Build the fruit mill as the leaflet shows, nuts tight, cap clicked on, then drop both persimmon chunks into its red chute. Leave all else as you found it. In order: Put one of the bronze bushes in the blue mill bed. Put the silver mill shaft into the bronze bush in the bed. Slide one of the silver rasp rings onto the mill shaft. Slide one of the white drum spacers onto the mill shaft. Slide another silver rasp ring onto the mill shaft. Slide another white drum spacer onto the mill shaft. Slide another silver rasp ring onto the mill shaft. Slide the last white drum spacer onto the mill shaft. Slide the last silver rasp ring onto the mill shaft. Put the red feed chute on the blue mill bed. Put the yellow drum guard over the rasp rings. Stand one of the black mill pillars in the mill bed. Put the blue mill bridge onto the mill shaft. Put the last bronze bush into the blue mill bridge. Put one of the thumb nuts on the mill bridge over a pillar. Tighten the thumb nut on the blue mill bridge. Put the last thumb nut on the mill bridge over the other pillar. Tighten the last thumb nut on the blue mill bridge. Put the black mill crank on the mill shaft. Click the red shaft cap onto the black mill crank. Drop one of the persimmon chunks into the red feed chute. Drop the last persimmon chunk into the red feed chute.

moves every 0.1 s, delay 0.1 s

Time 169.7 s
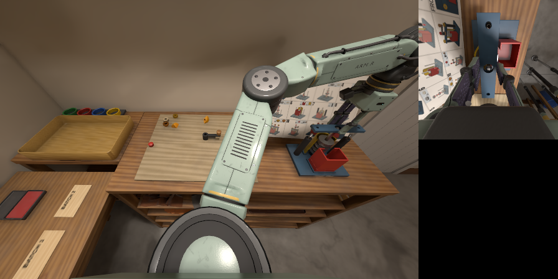C548 R618585342500600501498501400034e531544325 E500549

R500504499
R500505500
R500504500
R499504500
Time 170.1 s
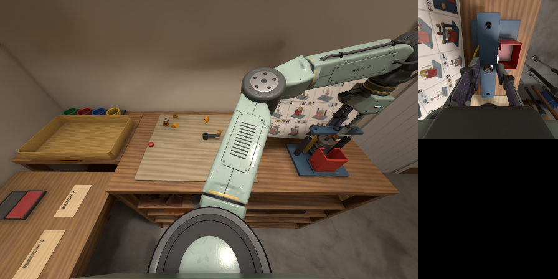C548 R618588341500600501498501400034e531545326 E500549

R499504499
R500505500
R500504500
R500504500
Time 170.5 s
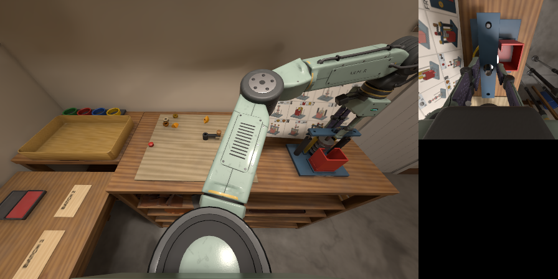C548 R618590341500600500498501400034e530547327 E500549

R500504500
R500505500
R500505500e500499500
R500504500
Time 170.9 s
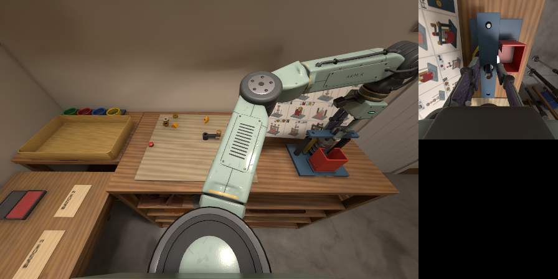C548 R618593341500600501498501400034e530548327 E500549

R499503500
R499504500
R500504500
R500504499
